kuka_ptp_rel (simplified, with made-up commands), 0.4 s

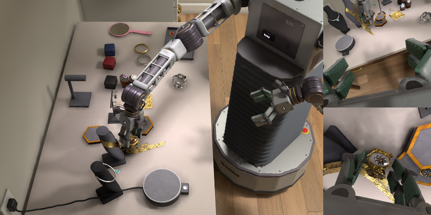R joints 76 5 -55 28 -129 83 -78, 821 -170 43, 17 0 -99, -98 -10 -17, 60. L joints 5 34 6 144 -116 83 -10, 466 166 218, 56 -62 -55, -76 -65 -4, 112. Torso joints 248. Camera 1389 686 1432, -42 -49 -76, -73 68 -2

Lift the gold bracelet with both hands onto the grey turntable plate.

R: PTP_REL {A1 0.57, A2 -1.09, A3 -0.09, A4 -2.46, A5 0.02, A6 -0.83, A7 -0.88}
R: GRIP(38.4)
